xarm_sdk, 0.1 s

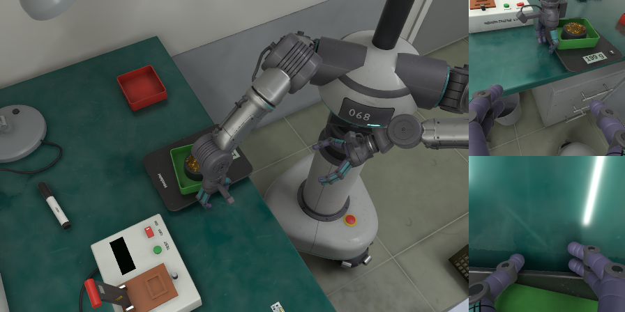R 356 -277 14, 0 0 -100, 82 -58 0, 35, tips 0 -24 96, 8 22 97, -8 23 96. L 274 -73 125, 30 -79 -54, -93 -36 -1, 70, tips 0 41 96, 8 -40 97, -8 -40 97. Camera 764 -118 844, -53 -15 -84, -28 96 1
right.set_servo_cartesian([355.9, -277.2, 14.2, -179.8, 0.1, 54.8])
right.set_gripper_position(362)
right.move_thumb(0.0, -24.4, 96.5)
right.move_index(7.6, 22.2, 96.8)
right.move_middle(-7.6, 22.6, 96.4)
left.set_servo_cartesian([274.5, -73.2, 125.4, -179.4, -57.3, -69.7])
left.set_gripper_position(714)
left.move_thumb(0.0, 41.1, 95.8)
left.move_index(7.6, -40.1, 96.7)
left.move_middle(-7.6, -40.1, 97.0)

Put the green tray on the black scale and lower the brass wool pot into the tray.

right.set_servo_cartesian([358.7, -273.7, 26.6, -179.8, 0.1, 55.4])
right.set_gripper_position(530)
right.move_thumb(0.0, -33.8, 95.9)
right.move_index(7.6, 27.4, 97.2)
right.move_middle(-7.6, 30.2, 96.0)
left.set_servo_cartesian([274.4, -73.2, 125.6, -179.4, -57.3, -69.7])
left.set_gripper_position(717)
left.move_thumb(0.0, 41.7, 95.9)
left.move_index(7.6, -41.0, 96.5)
left.move_middle(-7.6, -39.9, 97.0)
